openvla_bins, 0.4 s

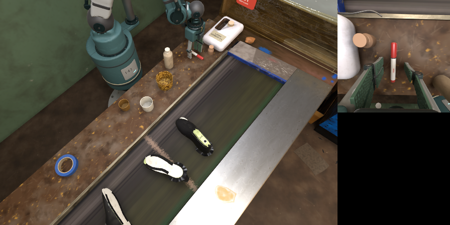R 163 -397 1299, 8 43 90, -68 68 -27, 70. Camera 1040, -8 -43 -90

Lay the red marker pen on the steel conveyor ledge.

128 128 128 128 128 128 38
